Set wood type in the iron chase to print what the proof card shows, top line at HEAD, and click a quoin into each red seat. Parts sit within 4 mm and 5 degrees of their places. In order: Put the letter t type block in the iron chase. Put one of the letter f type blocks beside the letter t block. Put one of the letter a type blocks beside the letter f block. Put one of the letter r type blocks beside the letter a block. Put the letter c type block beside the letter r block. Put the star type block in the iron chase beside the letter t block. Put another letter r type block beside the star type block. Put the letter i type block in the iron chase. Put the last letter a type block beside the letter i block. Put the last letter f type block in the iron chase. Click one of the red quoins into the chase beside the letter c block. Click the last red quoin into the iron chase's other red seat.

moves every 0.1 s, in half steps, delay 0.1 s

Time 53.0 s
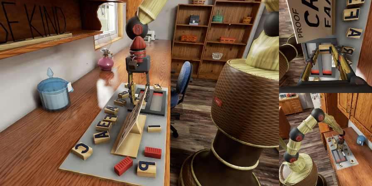C527 R509582398508600499402508518049e569432409

R502514502
R500510502
R498504500
R498504500500500504500
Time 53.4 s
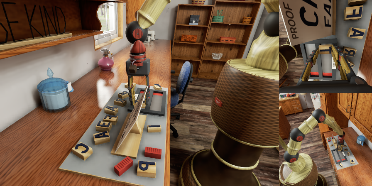C527 R509585398508600499402508518049e568433408

R502506498501500508500
R502508496501500510500
R503504494501500510500
R504506498501500508500
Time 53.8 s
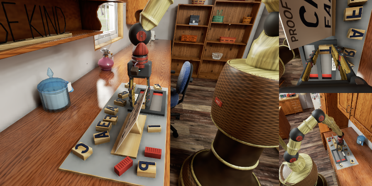C527 R509587397503600499402503518049e569433408

R506504501
R506500501500500502500
hold
hold
